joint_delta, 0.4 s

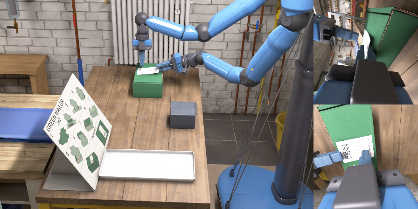R joints 2 46 63 12 -108 -85, 681 -197 127, 2 20 -98, 100 -6 0, 0. L joints -52 22 73 -66 -52 -19, 593 -183 106, 96 -6 -28, -28 2 -96, 12. Torso joints 721. Base. Camera 643 1732 1008, -2 -86 -51, -100 2 0

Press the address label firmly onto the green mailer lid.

R501499503501499499501 L500501499499500500500
